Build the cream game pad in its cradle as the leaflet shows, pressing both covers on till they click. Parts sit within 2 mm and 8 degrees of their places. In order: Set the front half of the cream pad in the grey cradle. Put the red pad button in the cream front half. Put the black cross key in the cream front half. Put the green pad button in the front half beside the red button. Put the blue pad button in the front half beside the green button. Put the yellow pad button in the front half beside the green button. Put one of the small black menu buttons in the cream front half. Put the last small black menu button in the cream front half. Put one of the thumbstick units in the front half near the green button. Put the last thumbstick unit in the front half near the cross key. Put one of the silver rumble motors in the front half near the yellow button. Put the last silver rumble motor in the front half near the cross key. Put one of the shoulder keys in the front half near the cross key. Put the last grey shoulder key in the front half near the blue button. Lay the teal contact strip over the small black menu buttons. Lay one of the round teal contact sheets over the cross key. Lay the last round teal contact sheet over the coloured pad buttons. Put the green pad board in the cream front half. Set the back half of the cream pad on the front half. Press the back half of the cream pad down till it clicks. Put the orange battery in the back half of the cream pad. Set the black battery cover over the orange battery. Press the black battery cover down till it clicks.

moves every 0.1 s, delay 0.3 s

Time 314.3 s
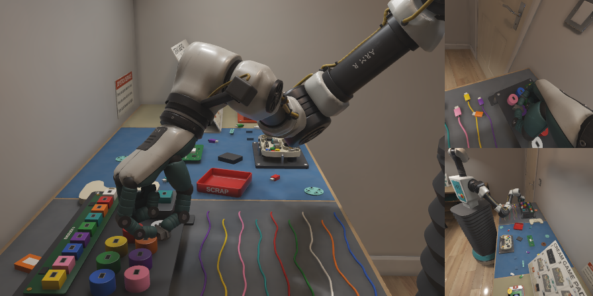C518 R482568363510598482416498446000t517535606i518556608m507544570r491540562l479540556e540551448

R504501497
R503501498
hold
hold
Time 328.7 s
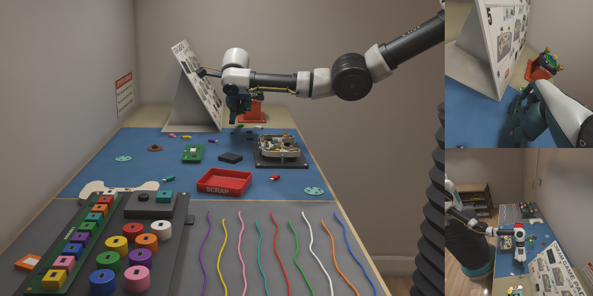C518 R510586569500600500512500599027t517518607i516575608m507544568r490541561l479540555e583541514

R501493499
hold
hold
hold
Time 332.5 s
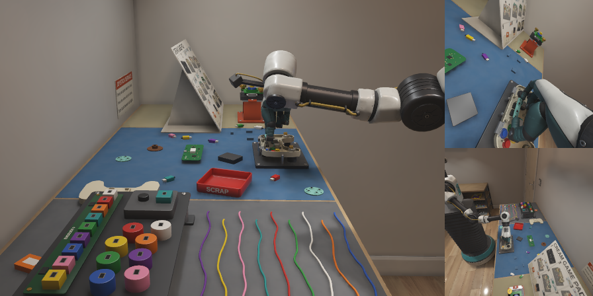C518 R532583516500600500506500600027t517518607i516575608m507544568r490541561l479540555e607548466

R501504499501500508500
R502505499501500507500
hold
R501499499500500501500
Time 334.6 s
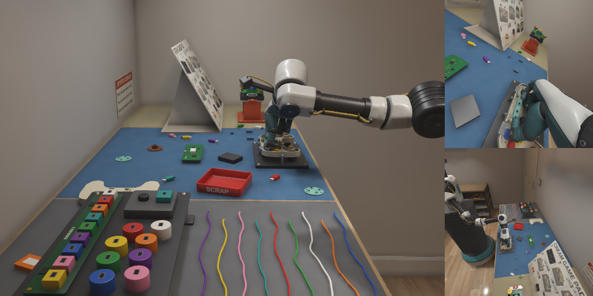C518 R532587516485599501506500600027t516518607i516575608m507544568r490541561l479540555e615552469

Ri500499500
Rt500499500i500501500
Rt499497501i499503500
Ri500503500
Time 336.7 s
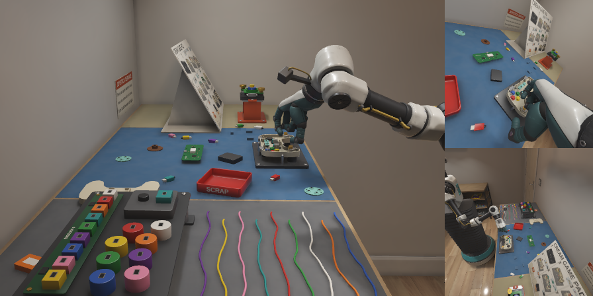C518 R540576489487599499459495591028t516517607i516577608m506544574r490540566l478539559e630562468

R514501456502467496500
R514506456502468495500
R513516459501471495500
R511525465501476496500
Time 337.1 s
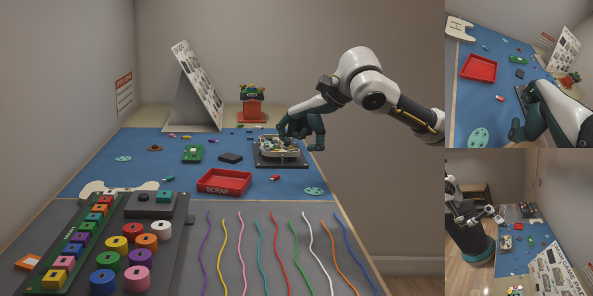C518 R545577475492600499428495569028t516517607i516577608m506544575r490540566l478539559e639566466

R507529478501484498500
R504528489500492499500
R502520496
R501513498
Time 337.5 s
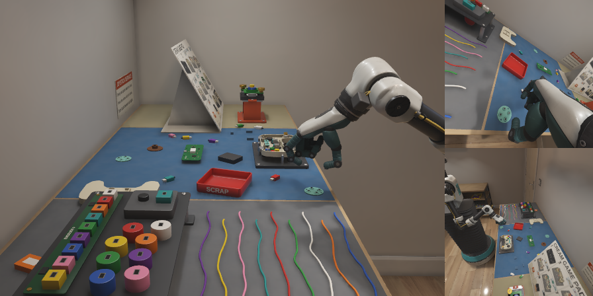C518 R550584458499600499406499533028t516517607i516577608m506544575r490540566l478539559e645570459

R500505499500500500500
R500502499
hold
hold
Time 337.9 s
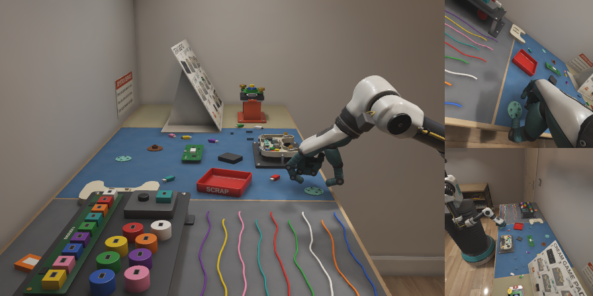C518 R551591457499600499404499529028t516517607i516577608m506544575r490540566l478539559e649572456

hold
hold
hold
R500499500
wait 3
R501503499501500500500
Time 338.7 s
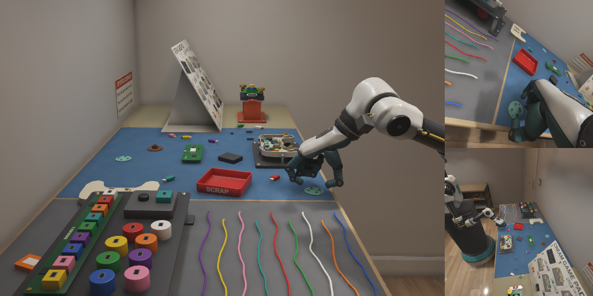C518 R550592457499600499404500529028t516517607i516577608m506544575r490540566l478539559e649572456

R501507500
R501508500
R501505500
R501503500
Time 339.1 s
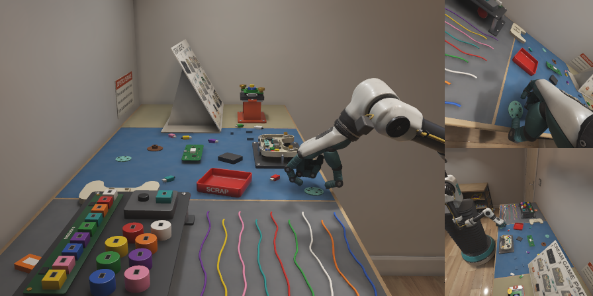C518 R550593457499600499404500529028t516517607i516577608m506544575r490540566l478539559e649572456

hold
hold
R501500499
Rt501505500i501495500
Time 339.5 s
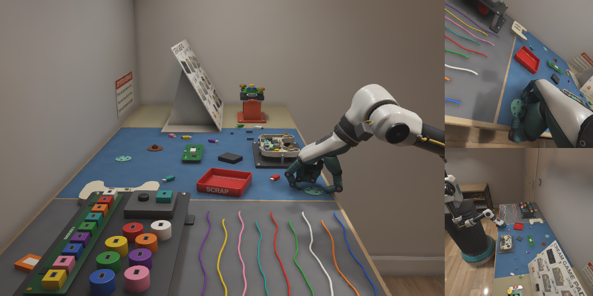C518 R551596457499600500404499529028t516517607i516577608m506544575r490540566l478539559e650572456

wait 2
Rt500503500i500495500
Ri500495500
Rt500498500i499500500
Rt500500499i500498499m500500498r500500499l501500499
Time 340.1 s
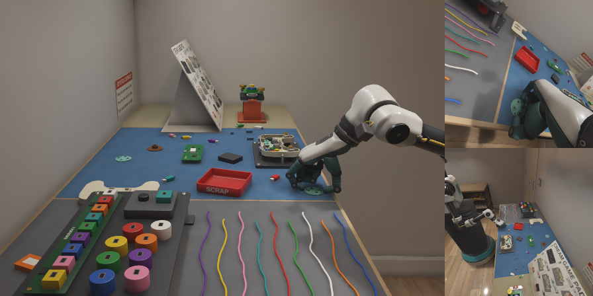C518 R551596457499600500404499529022t517521607i517573607m506544575r490540566l478539559e651572456

Rm500500497r500500497l501500498
Rt500502500i500497500m500500497
R500499499t500502500m500500497r500500497l500500497
R500498499m500500497r500501498
R500496499r500501498l500501498
R500492499
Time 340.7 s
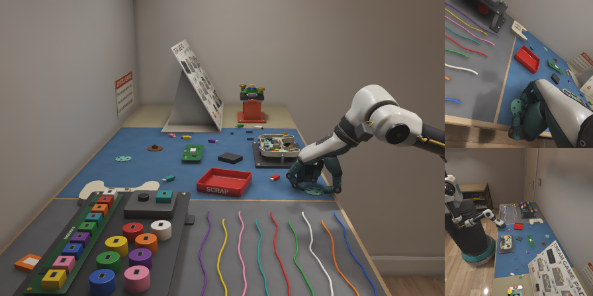C518 R551596457499600500404499529022t517521606i517571607m506544572r490540564l479539558e651572456

R500488499
R500486499
R500487499
R500490499
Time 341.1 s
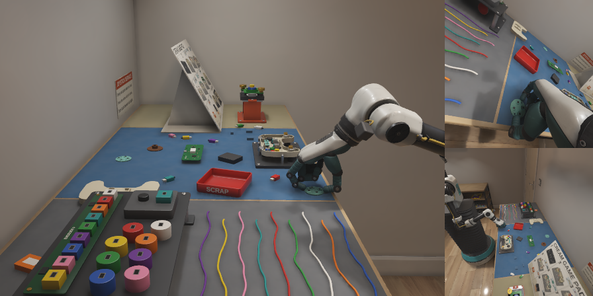C518 R551595457500600500404500529021t517521607i517571608m506544569r490541561l479540555e650572456

R501493499
hold
R500497499
hold
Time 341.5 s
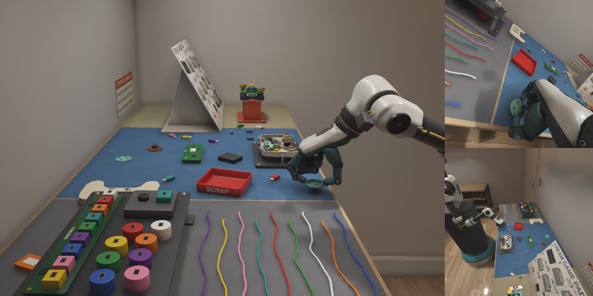C518 R551591457499600500404499529021t517521607i517571608m506544569r490541561l479540555e649572457

hold
R500489504
R498480511
R494477527501502500500
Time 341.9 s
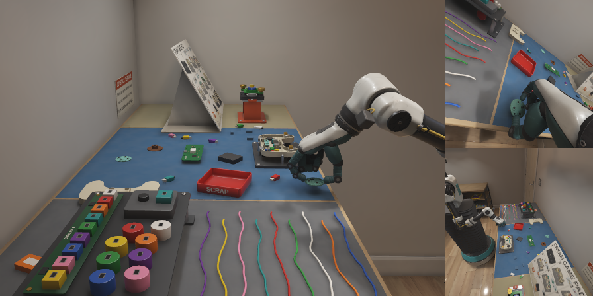C518 R551590457499600500404499529021t517521607i517571608m506544569r490541561l479540555e648572457

R490483541500504500500
R488489552500506500500
R488494554500506500500
R488496554500507500500
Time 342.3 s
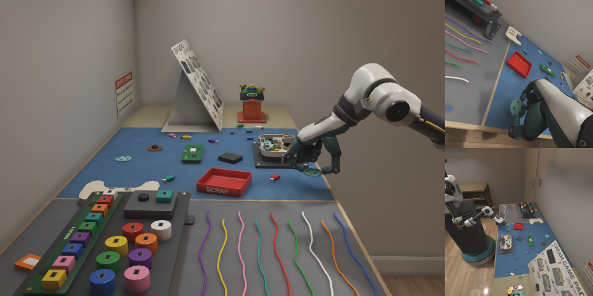C518 R550585462499600500405499530021t517521607i517571608m506544569r490541561l479540555e646569464

R487497555500507500500
R487497554500507500500
R487497554501507500500
R487497555501507500500
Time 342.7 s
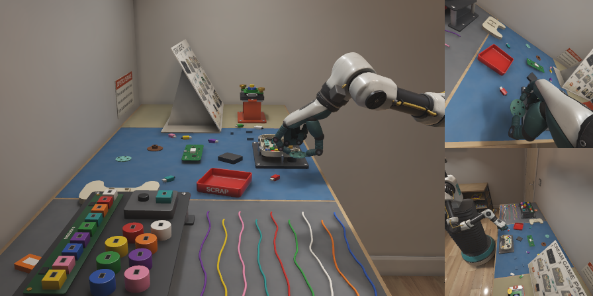C518 R545582483500600500407500537021t517521607i517571608m506544569r490541561l479540555e645554487

R488497554501507501500
R488497552501506501500
R489498548501505501500
R491501539500504500500
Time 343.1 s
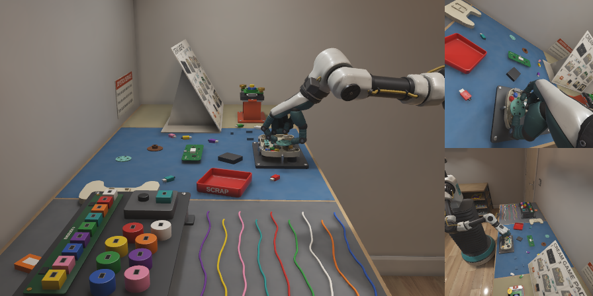C518 R540582504501600500411501546021t517521607i517571608m506544569r490541561l479540555e642544496

R494503530
R496504519
R498504510
R500503504
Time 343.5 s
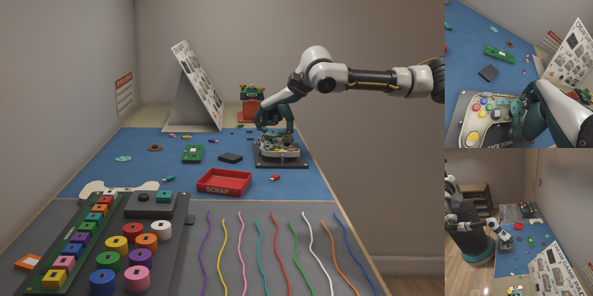C518 R535582523500600500415500552021t517521607i517571608m506544569r490541561l479540555e637540497

hold
hold
hold
hold
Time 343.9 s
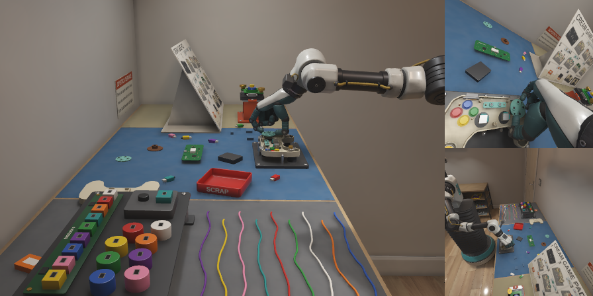C518 R534584529500600500415500553021t517521607i517571608m506544569r490541561l479540555e633540495

hold
R501499498499501501500
R502500498497501502500
R502500499497501502500
R501500500
R501500499
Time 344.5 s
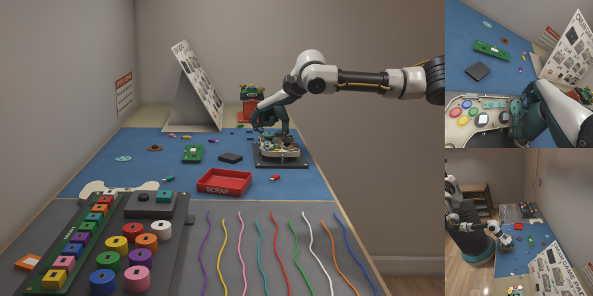C518 R534585529500600500415500553021t517521607i517571608m506544569r490541561l479540555e634540495

hold
hold
hold
hold
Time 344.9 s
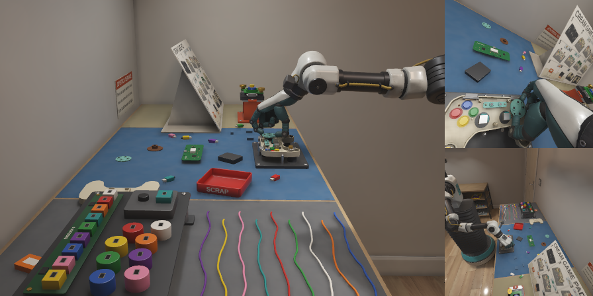C518 R534585529498600497416500554021t517521607i517571608m506544569r490541561l479540555e634540496

hold
R501497499
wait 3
R502500499
R502502499
hold
R501500499
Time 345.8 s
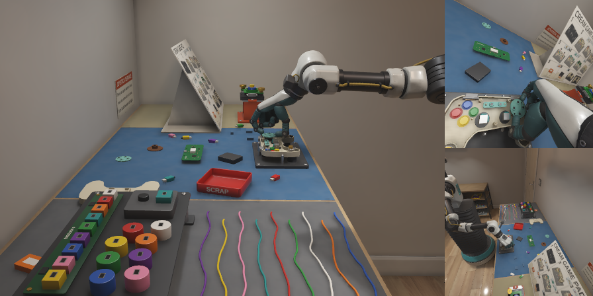C518 R534585529498600497416500554021t517521607i517571608m506544569r490541561l479540555e635540496

hold
hold
hold
Rt499501499i500498499
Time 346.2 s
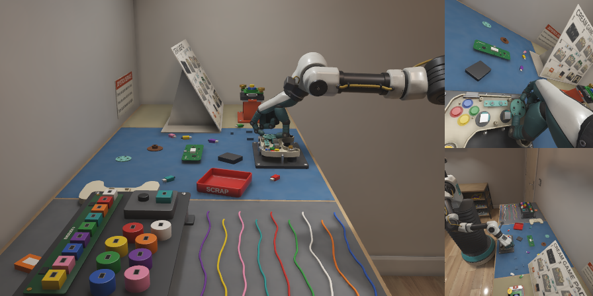C518 R534586529498600497416500554021t517521607i517571608m506544569r490541561l479540555e635540496

Rt500499500i500499500
Rt500498500i500502500
Rt500497500i500503500
Rt500498500
hold
Ri500502500
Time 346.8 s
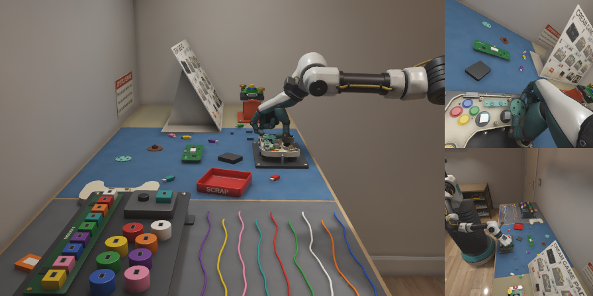C518 R534586529498600497416500554022t517520607i517571608m506544569r490541561l479540555e635540496

Ri499502500
hold
hold
R498486496
R495475490
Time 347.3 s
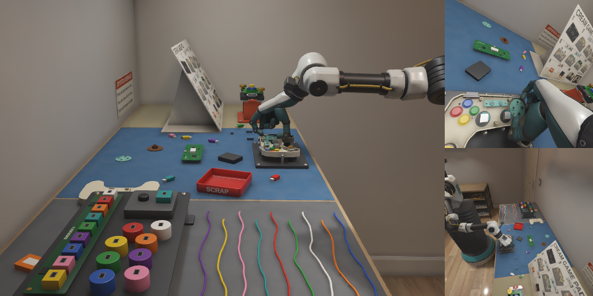C518 R534586529498600497416500554026t517518607i517574608m506544569r490541561l479540555e635540496

R486471476500498500500m500500502r500500501l500500501
R478478461500497500500m500500503r500500502l500499502
R471486449501496500500m500500504r500499503l500498503
R468492446501495500500t500501500m500500503r500499503
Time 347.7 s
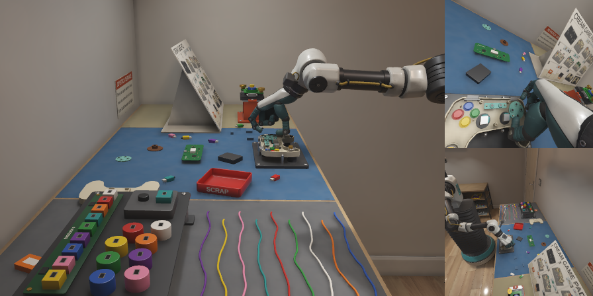C518 R533582528498600497416500554026t517518607i516575608m506544569r490541561l479540555e634539496

R468497446501494499500r500500502l500500502
R468498446501493499500m500500501r500500502
R469499446501492500500l501500501
R469498446501492500500
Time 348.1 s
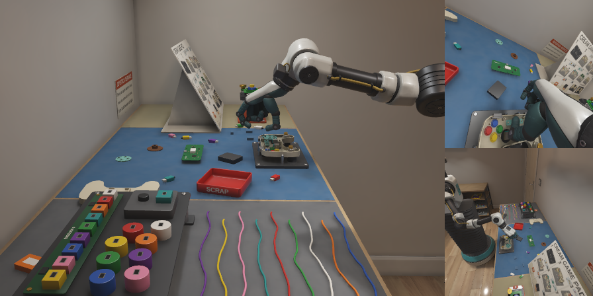C518 R523576511498600498413499550026t517518607i516575608m506543573r490540564l478539558e623546485

R469498446501493500500
R469498447501493500500
R470500448501494500500
R472502452501495500500
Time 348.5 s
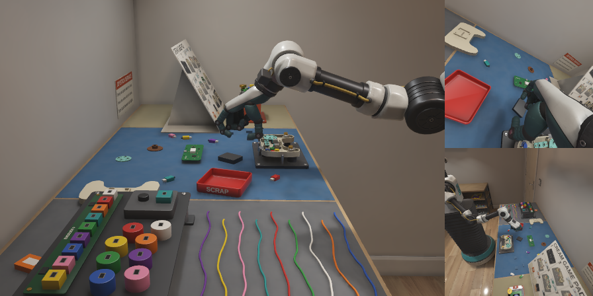C518 R510577491499600499409500541025t517519607i516575608m506543574r490540566l479539559e609550466

R477507460501497500500
R483510469500498501500
R491511482500499501500
R496509492
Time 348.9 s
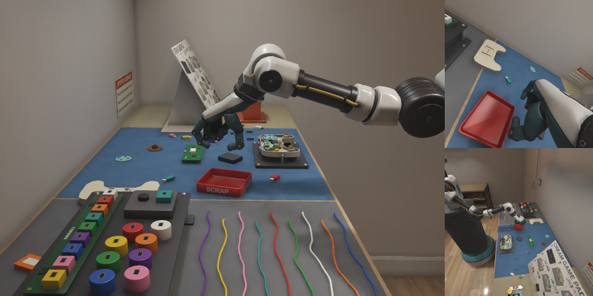C518 R500577473500600500406500534025t517519607i516575608m506543574r490540566l479539559e598546449

R500507498
R501504499
hold
hold
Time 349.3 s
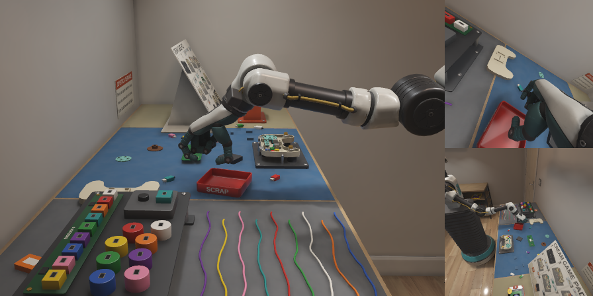C518 R493581463500600500405500531025t517519607i516575608m506543574r490540566l479539559e595543442

hold
B500499501
B500495502
B500488504
B501481507
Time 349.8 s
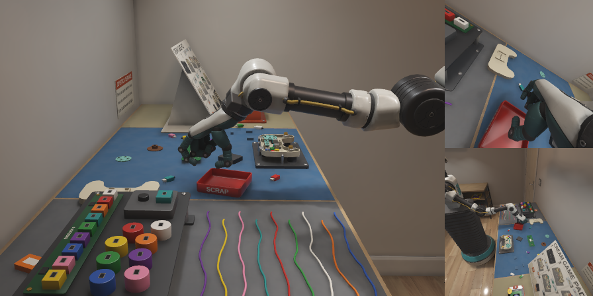C518 R493583463500600500405500531025t517519607i516575608m506543574r490540566l479539559e595544442

B501475510
B501470512
B501464514
B502459517
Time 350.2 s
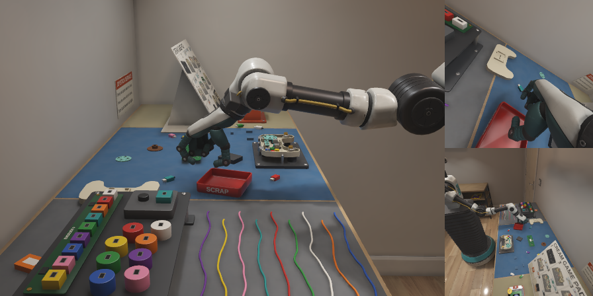C518 R492583464499600500405499530025t517519607i516575608m506543574r490540566l479539559e594543445

B502454519
B503450520
B503447521
B503443523
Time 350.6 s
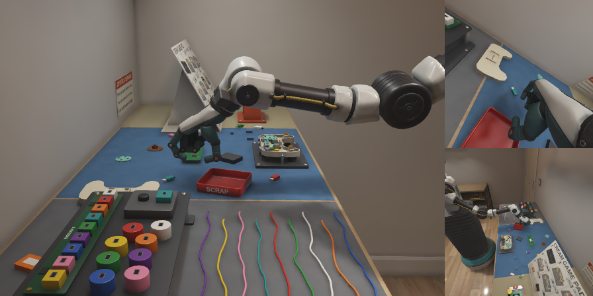C518 R487583471499600500404499527025t517519607i516575608m506543574r490540566l479539559e589543456

B503441524
B503439525
B503439524
B503439524
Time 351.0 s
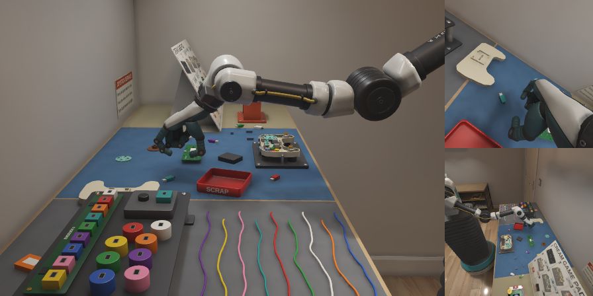C518 R476583481500600500402500520025t517519607i516575608m506543574r490540566l479539559e580543472

B503438525
B503439525
B503439524
B503442523
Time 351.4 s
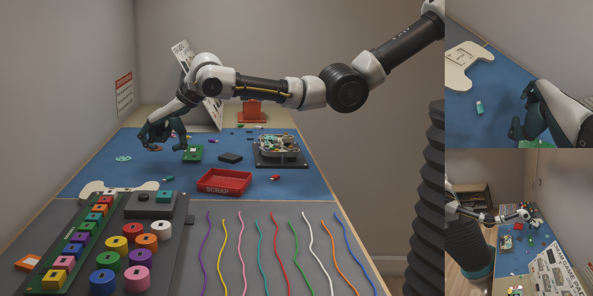C518 R465583492499600500401499513025t517519607i516575608m506543574r490540566l479539559e569543490

B503446522
B503450521
B502453519
B502458517
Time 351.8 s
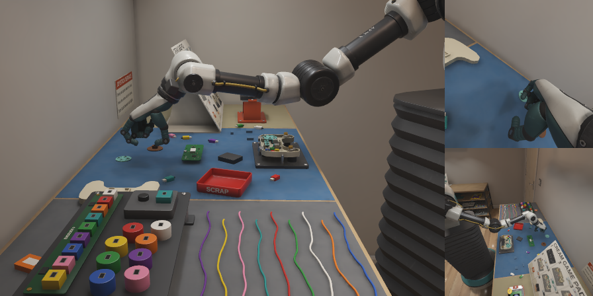C518 R454583500500600500400500507025t517519607i516575608m506543574r490540566l479539559e557543507

B501462515
B501467513
B501473511
B501479508
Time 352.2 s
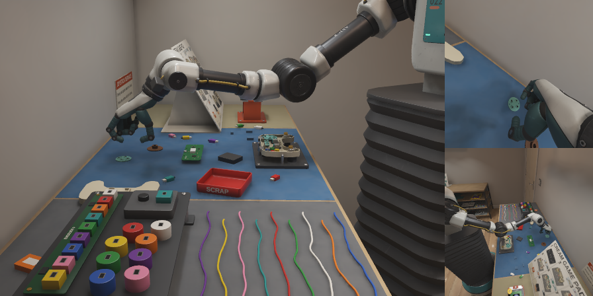C518 R443583508500600500400500501025t517519607i516575608m506543574r490540566l479539559e546544519

B501486506
B500492503
hold
hold
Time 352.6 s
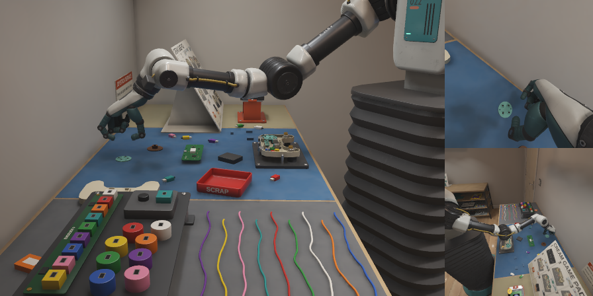C518 R436583512500600500400500498025t517519607i516575608m506543574r490540566l479539559e540544527

hold
hold
hold
R501505497
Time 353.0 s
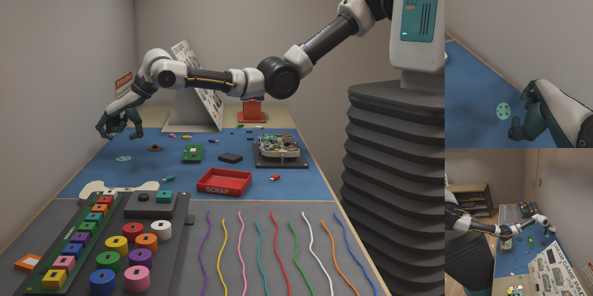C518 R436583513499600500400499497025t517519607i516575608m506543574r490540566l479539559e539544528

R502511494
R503516492
R503516493500500500500t499498500i500502500
R503514495
